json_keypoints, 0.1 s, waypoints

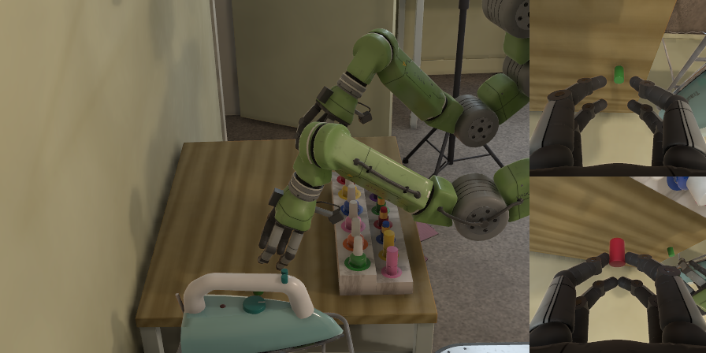R 531 -54 167, 58 25 -77, -40 92 -1, 16, tips 18 -16 147, 18 16 147, -18 7 144, -18 -8 144. L 603 213 93, 41 0 -91, 0 100 0, 29, tips 19 23 147, 18 -23 147, -18 -23 146, -18 23 146. Base. Camera 530 1343 946, 6 -85 -52, -100 -4 -5
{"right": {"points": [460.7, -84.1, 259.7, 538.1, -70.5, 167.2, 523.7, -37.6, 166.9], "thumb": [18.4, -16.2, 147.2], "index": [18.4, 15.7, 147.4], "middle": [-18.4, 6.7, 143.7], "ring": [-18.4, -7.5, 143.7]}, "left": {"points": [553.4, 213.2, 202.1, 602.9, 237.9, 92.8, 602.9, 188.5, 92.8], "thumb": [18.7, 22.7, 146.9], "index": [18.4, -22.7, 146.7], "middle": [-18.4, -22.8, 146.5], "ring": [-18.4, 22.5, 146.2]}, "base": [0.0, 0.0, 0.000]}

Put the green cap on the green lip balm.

{"right": {"points": [420.2, -60.4, 270.9, 491.1, -33.1, 177.4, 480.8, -14.6, 177.4], "thumb": [18.4, -6.1, 143.2], "index": [18.4, 2.5, 142.2], "middle": [-18.4, 5.2, 143.4], "ring": [-18.4, -5.9, 143.4]}, "left": {"points": [581.7, 217.6, 184.8, 634.4, 237.8, 76.1, 630.2, 188.7, 76.1], "thumb": [18.7, 22.6, 146.9], "index": [18.4, -23.0, 146.7], "middle": [-18.4, -22.6, 147.2], "ring": [-18.4, 22.6, 146.1]}, "base": [0.3, -0.3, 0.000]}
